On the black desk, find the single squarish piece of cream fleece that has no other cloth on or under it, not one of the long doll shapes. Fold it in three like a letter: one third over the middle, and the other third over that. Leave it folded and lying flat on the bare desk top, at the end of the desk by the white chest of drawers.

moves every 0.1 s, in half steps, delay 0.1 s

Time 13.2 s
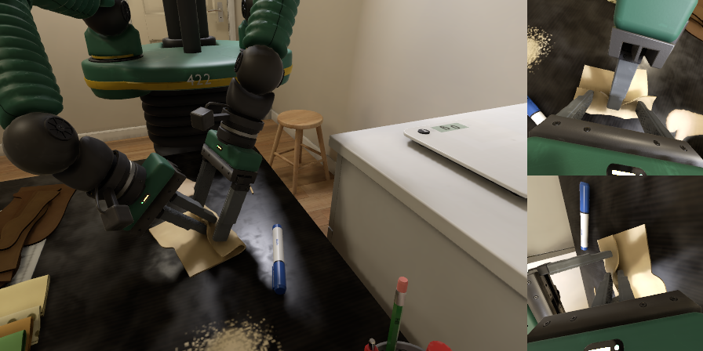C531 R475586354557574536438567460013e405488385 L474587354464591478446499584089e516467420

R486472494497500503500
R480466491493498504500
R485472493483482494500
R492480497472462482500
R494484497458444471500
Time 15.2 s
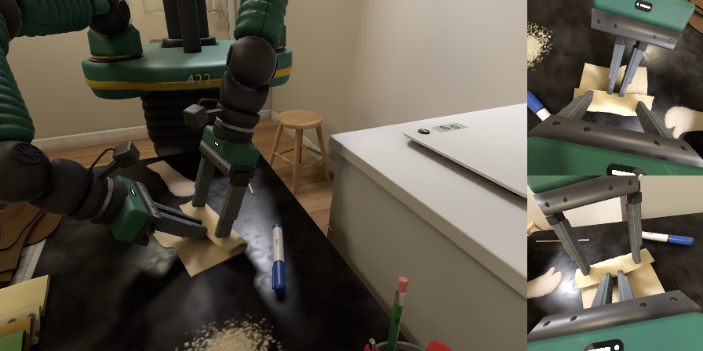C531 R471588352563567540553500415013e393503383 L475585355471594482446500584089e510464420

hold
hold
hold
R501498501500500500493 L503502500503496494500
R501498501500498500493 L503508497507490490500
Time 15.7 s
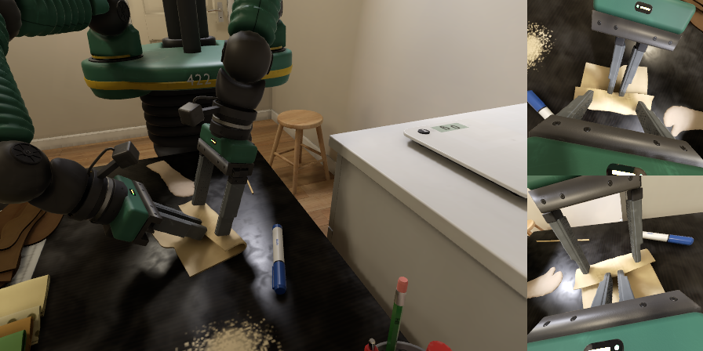C531 R471588352563567540553500415013e393503383 L475584355473595483446500584089e507463420

R500496497500492500500 L501512499509492489500
R497492494499488501495 L500510500507496487500
R493480493499490501500 L501504501
R489468491 L499500501503500494500
R486466491 L493498498
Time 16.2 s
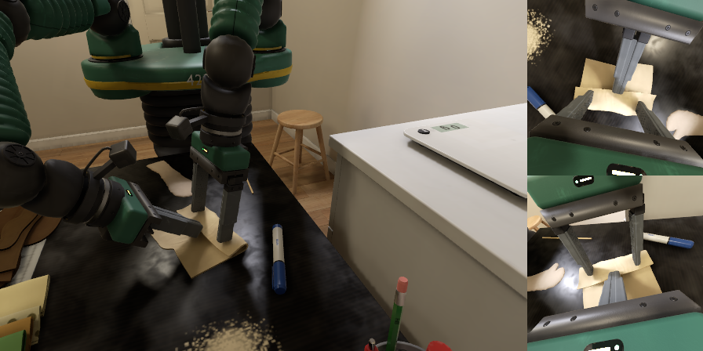C531 R470586350560567544559500419000e396505383 L476587354482598487442500581089e499465419

R486474494 L485498493
R494484500 L483498488
R504490504 L483496488
R514498512 L490496493497500503500
R520508515 L499496499496500507500
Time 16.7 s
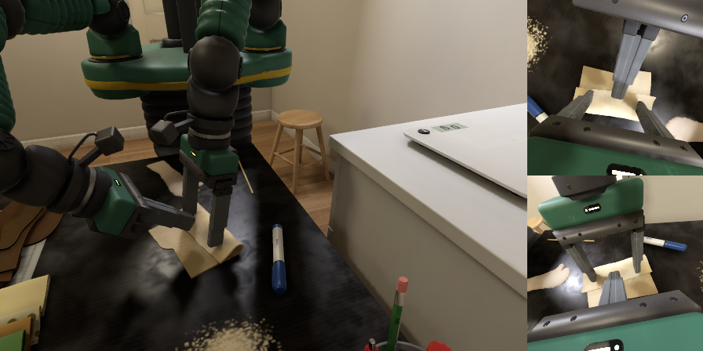C531 R469582349560567543559500419000e395502383 L472587352483598488442500581089e496467417

R517518514 L501496501494500508500
R511526509 L501496501494500508500
R506526506
R501520504 L504496504499500501500
L521486519503500494500
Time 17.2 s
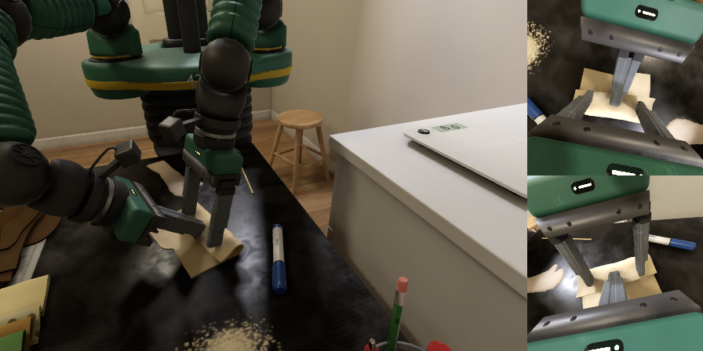C531 R472588352560567544559500419000e397506383 L472587352478596484442500581089e500467418

R499502501 L536478529507500490500
L529480522506500492500
hold
L501498501501500499500
L500500500
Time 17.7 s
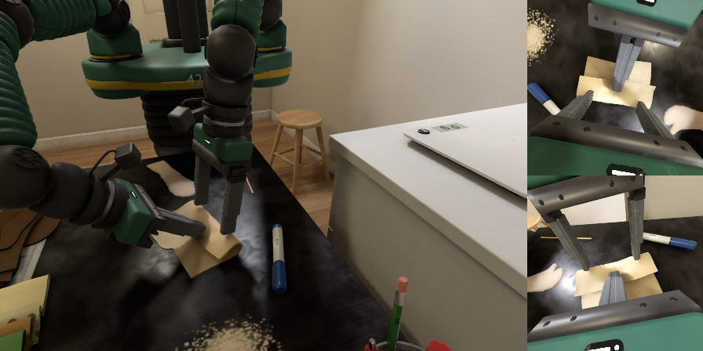C531 R472588352561567544559500419000e397506383 L477584355483598488442500581089e499463420

hold
hold
L503496503509496489460
L504494504516494479460
L501494501513494479460
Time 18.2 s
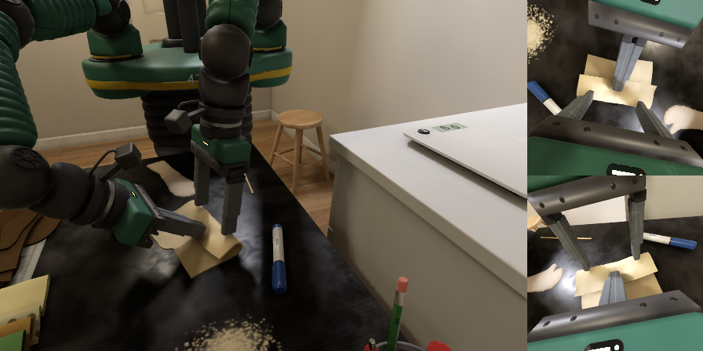C531 R472588352561567544559500419000e397506383 L477584356488599492440499580081e497464419

L500498500507498487460
L500508500503500494460
L501516501501500499467
L500522500e490520490
L500524500
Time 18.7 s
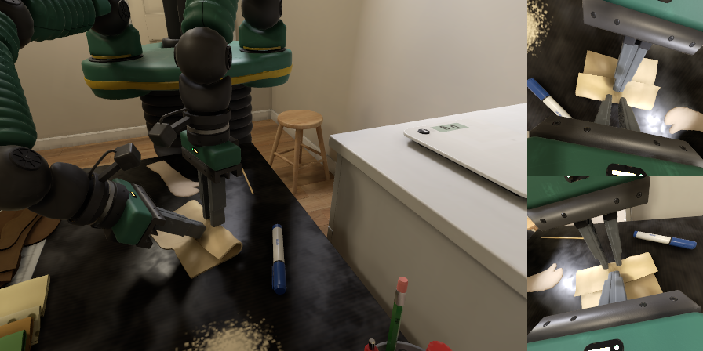C531 R472588351561567544559500419000e397506383 L477587356496600497439500579012e489469417

L501520501
L503516503
hold
hold
hold
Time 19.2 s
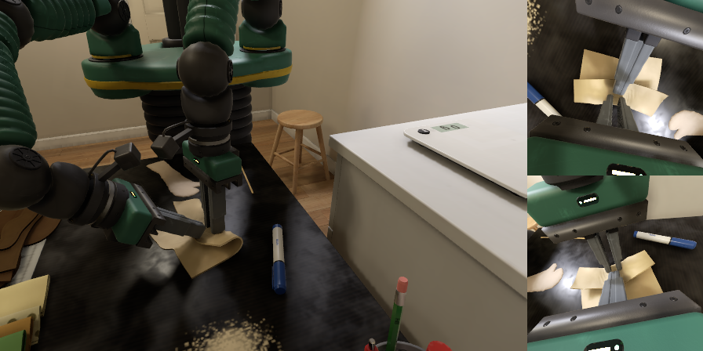C531 R472588352561567543559499419000e397506383 L477590356496600497439500579012e489471416

hold
hold
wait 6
L501498501
hold
hold
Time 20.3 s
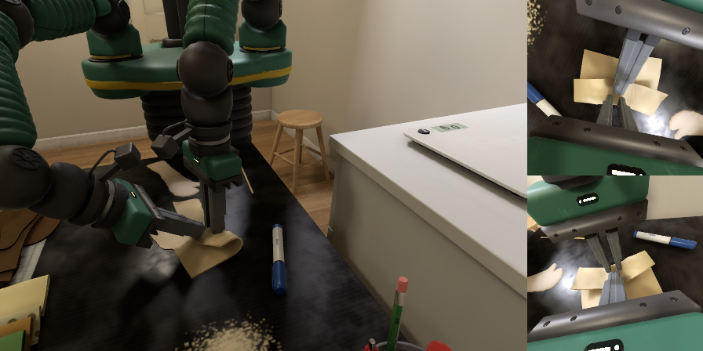C531 R472588351561567543559500419000e397506383 L477590356496600497439500579012e489470416

hold
L501498501
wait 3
L501502501500500500533
L501506501
L501504501501500499500
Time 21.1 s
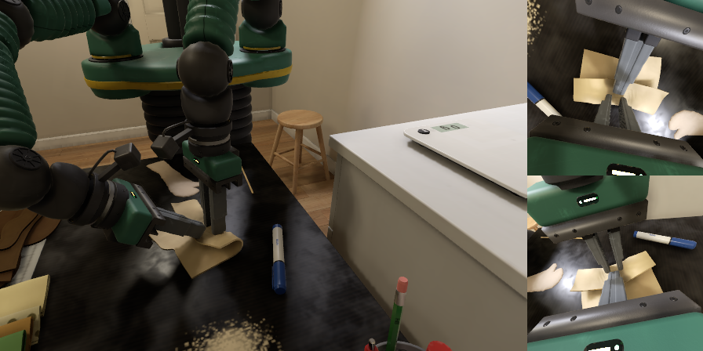C531 R472588351561567543559500419000e397506383 L477590356496600497439500579031e489471416

L501504501
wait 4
L500504500
hold
hold
L500498500
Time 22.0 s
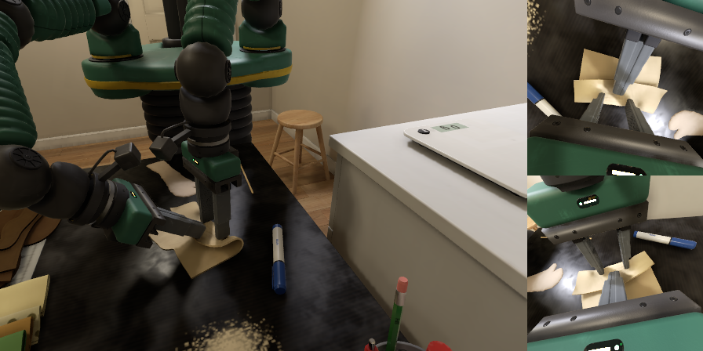C531 R472588352561567543559499419000e397506383 L477590356496600497439500579044e488471416

hold
hold
L501500501
hold
L501498501
hold
hold
hold
L501498501
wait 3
L500502500499500501533
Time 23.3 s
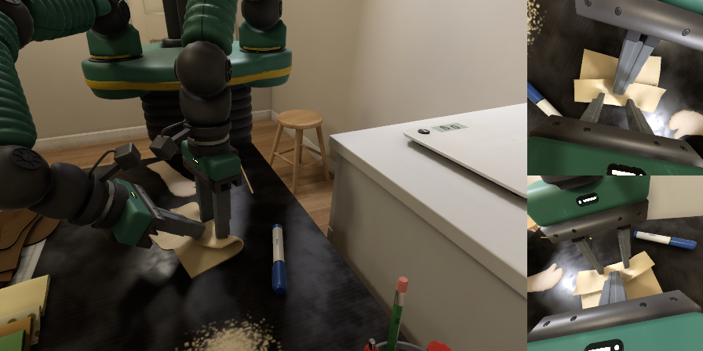C531 R472588351561567544559500419000e397506383 L477590356496600497439500579045e488471416

L500506500
hold
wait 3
L504504501
hold
hold
